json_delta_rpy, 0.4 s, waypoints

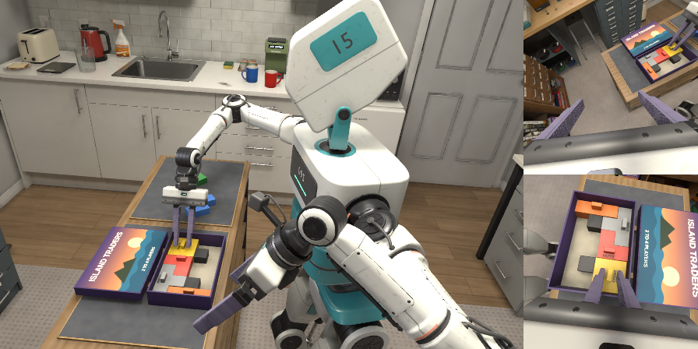R 453 -139 54, 12 42 -90, 96 -28 0, 28. L 386 314 301, 54 -24 -81, -55 -83 -13, 128. Base. Camera 441 796 854, -20 -83 -51, -98 20 5

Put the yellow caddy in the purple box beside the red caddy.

{"right": {"position": {"x": -0.8, "y": -3.6, "z": 25.3}, "rotation": {"roll": -0.1, "pitch": 0.1, "yaw": 0.0}}, "left": {"position": {"x": 0.1, "y": -0.1, "z": 0.0}}}
